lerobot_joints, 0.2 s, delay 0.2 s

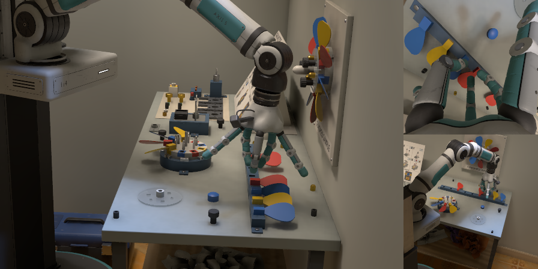R joints 3 55 68 -3 63 -110, 707 -47 95, -11 -4 -99, -31 95 0, 28, tips 0 -22 147, 111 -36 131, 13 18 147, -13 18 146, -113 -36 129. Torso joints 633. Camera 1183 -1358 614, -40 86 -31, 90 43 3
{"j1.pos": 3.3, "j2.pos": 54.8, "j3.pos": 67.9, "j4.pos": -2.6, "j5.pos": 63.1, "j6.pos": -109.8, "grip.pos": 18, "thumb_x.pos": 0.0, "thumb_y.pos": -21.8, "thumb_z.pos": 146.6, "index_x.pos": 111.3, "index_y.pos": -36.5, "index_z.pos": 130.6, "middle_x.pos": 12.5, "middle_y.pos": 17.9, "middle_z.pos": 146.7, "ring_x.pos": -12.7, "ring_y.pos": 17.9, "ring_z.pos": 146.3, "little_x.pos": -112.9, "little_y.pos": -36.3, "little_z.pos": 129.2, "t1.pos": 633.4}

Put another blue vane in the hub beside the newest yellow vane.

{"j1.pos": 3.4, "j2.pos": 61.2, "j3.pos": 63.1, "j4.pos": -3.3, "j5.pos": 61.3, "j6.pos": -115.5, "grip.pos": 18, "thumb_x.pos": 0.0, "thumb_y.pos": -21.8, "thumb_z.pos": 146.6, "index_x.pos": 112.7, "index_y.pos": -37.0, "index_z.pos": 129.0, "middle_x.pos": 12.5, "middle_y.pos": 17.7, "middle_z.pos": 145.9, "ring_x.pos": -12.8, "ring_y.pos": 18.2, "ring_z.pos": 146.4, "little_x.pos": -112.9, "little_y.pos": -36.2, "little_z.pos": 129.4, "t1.pos": 633.5}
